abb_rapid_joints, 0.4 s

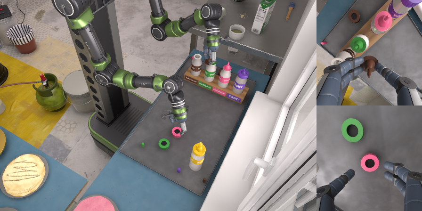R joints -12 6 102 -26 -77 -139, 549 -167 72, 0 0 -100, -87 50 0, 61, tips 0 -39 145, 12 39 147, -12 38 147. L joints -1 9 125 26 -101 150, 505 167 221, 1 0 -100, 73 -68 1, 23, tips 0 20 145, 12 -20 147, -12 -20 147. Torso joints 634. Base. Camera 885 -777 1137, -36 49 -79, 81 59 -1
T_ROB_R: MoveAbsJ [-12.2,6.1,101.9,-26.0,-77.4,-139.3], vmax, fine, tool0;
T_ROB_R: g_MoveTo 60.8;
T_ROB_R: Set_thumb [0.0,-39.4,145.2];
T_ROB_R: Set_index [11.5,38.6,146.6];
T_ROB_R: Set_middle [-11.5,38.4,146.6];
T_ROB_L: MoveAbsJ [-0.8,9.3,125.3,26.2,-100.9,150.4], vmax, fine, tool0;
T_ROB_L: g_MoveTo 22.9;
T_ROB_L: Set_thumb [0.0,19.8,145.2];
T_ROB_L: Set_index [11.5,-20.0,147.2];
T_ROB_L: Set_middle [-11.5,-20.4,147.2];
Set_torso [633.7];
Set_base [0.0,0.0,0.0];

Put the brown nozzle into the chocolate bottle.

T_ROB_R: MoveAbsJ [-12.2,6.2,101.8,-26.0,-77.3,-139.2], vmax, fine, tool0;
T_ROB_R: g_MoveTo 61.4;
T_ROB_R: Set_thumb [0.0,-39.7,145.2];
T_ROB_R: Set_index [11.5,39.0,146.7];
T_ROB_R: Set_middle [-11.5,38.8,146.6];
T_ROB_L: MoveAbsJ [6.0,-3.3,136.9,28.5,-101.6,147.9], vmax, fine, tool0;
T_ROB_L: g_MoveTo 8.3;
T_ROB_L: Set_thumb [0.0,-3.2,135.2];
T_ROB_L: Set_index [11.5,-1.0,140.2];
T_ROB_L: Set_middle [-11.5,-1.8,140.1];
